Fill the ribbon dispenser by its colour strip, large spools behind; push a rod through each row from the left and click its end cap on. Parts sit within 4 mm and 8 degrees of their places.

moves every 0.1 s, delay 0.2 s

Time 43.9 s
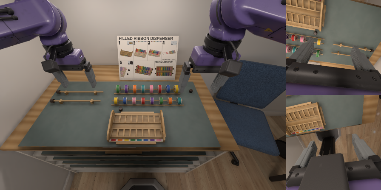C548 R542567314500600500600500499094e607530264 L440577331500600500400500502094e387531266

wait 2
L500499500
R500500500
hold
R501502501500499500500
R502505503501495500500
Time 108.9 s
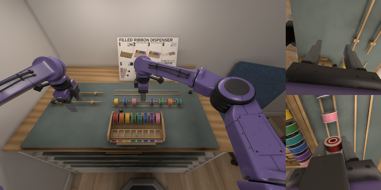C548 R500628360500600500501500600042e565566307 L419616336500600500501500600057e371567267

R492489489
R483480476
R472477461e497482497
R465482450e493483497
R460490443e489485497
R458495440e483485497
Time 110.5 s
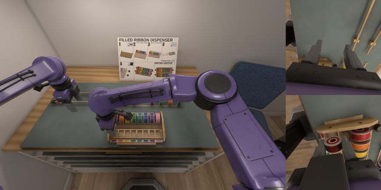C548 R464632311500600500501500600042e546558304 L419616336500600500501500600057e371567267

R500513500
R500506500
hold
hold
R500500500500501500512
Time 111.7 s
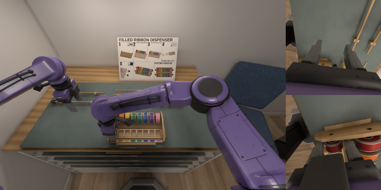C548 R464639311500600500502500600054e545563305 L419615336500600500501500600057e371567267

R530455523500500500503
R546468536
R557483545e551496502
R563494550e554504501
R566499551e551510500
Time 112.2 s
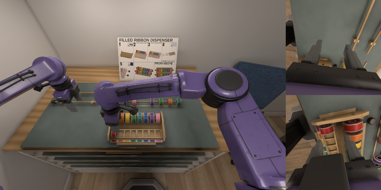C548 R469626315500600500502500600057e554555305 L419616336501600500501500600057e371567267

R566500551e548509497
R566500551e545511495
R566500552e539511494
R566501552e534512494
R565504551500500499500e528511494
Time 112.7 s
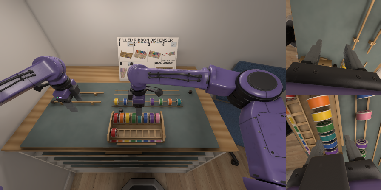C548 R497623337499600500502500600057e574558304 L419616336500600500501500600057e371567267

R562508548e523513495
R548517537e516516497
R532525524
R516522512
hold
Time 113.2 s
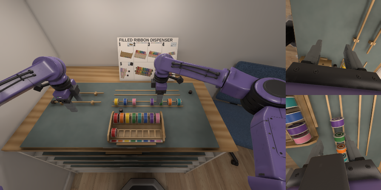C548 R523625356500600499502501600057e586563302 L418616336500600500501500600057e371567267

hold
hold
R500501500
hold
R500507500
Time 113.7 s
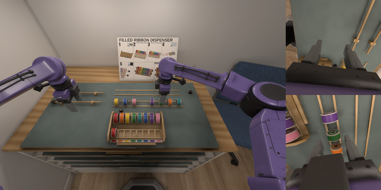C548 R527631360500600500502500600057e587567302 L419616336500600500501500600057e371567267

R500517500
R500525500
R500527500
R500524500e500515501
R500517500e501512500
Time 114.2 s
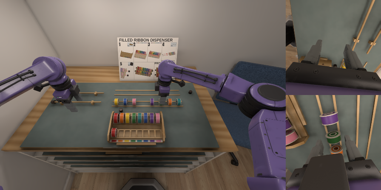C548 R527635360500600500502500600057e587568302 L419616336500600500501500600057e371567267

R500511500e502508499
hold
hold
hold
hold
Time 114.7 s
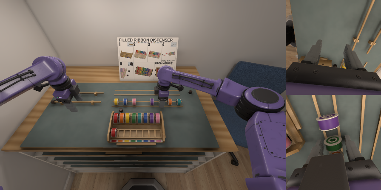C548 R527642360500600500502500600057e586572302 L418616336500600500501500600057e371567267

R500500499500500500460
R500500499500500500460
R500500500500500500460
R500500500500500500490
R500492500500500500490
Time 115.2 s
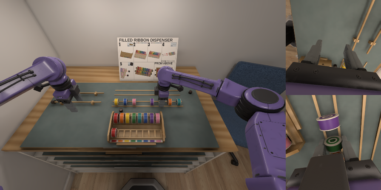C548 R527642360500600500502500600042e587573302 L418616336500600500501500600057e371567267

R500477500500500500490
R500465500
R500460500
R500468499
R500481500e500493499
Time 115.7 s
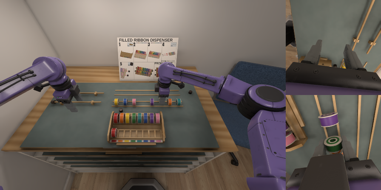C548 R527635360500600500502500600042e587569302 L418616336500600500501500600057e371567267

R500492500
hold
hold
hold
R491489489
R481480476
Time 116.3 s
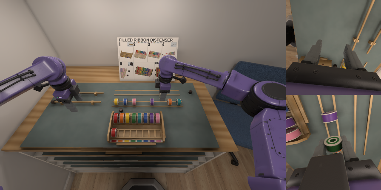C548 R527628360500600500502500600042e587566302 L418616336500600500501500600057e371567267

R469477461
R461482450e496483498
R456489443e491486500
R454495440e487488502
R453499439e481487503
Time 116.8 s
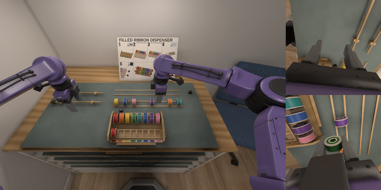C548 R518622350500600501502499600042e587560301 L418616336500600500501500600057e371567267

R453500439e476487504
R453501438e471486504
R454504440e468490505
R461520448
R470537460
